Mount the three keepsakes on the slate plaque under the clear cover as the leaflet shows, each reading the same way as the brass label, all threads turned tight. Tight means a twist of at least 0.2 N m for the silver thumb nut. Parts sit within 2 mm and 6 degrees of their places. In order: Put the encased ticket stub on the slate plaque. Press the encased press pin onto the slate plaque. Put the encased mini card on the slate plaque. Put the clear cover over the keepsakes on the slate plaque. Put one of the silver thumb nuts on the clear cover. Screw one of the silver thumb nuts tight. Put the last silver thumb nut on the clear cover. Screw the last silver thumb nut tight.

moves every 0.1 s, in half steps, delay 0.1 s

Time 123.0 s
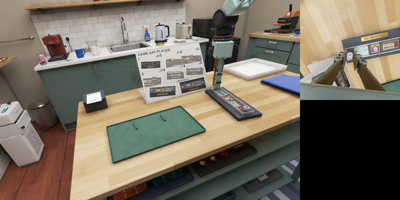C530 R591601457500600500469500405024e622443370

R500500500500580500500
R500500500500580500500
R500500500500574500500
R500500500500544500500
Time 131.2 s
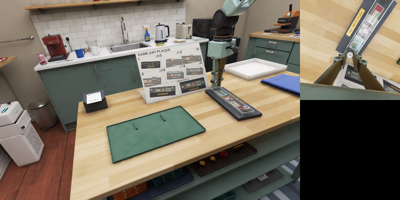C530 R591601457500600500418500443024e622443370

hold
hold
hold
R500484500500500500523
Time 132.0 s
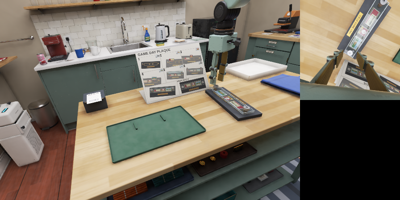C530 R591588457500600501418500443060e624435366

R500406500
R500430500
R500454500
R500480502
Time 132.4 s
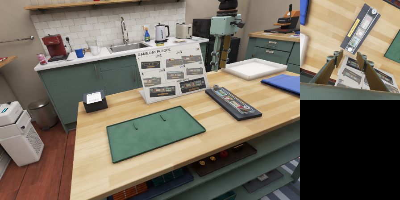C530 R591572457500600501418500443060e626426361

hold
R500502500
hold
hold
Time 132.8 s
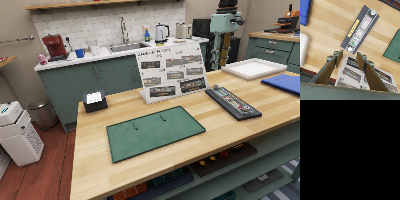C530 R591571457500600500418500443060e626427361

hold
hold
hold
hold
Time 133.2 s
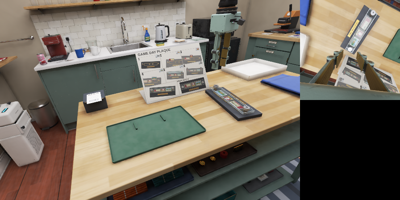C530 R591571457500600500418500443060e626427361

hold
hold
hold
hold
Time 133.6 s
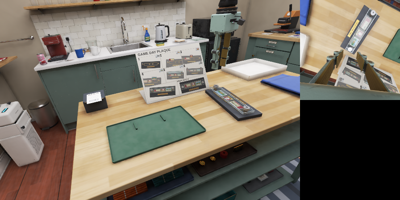C530 R591571457500600500418500443060e626427361

done
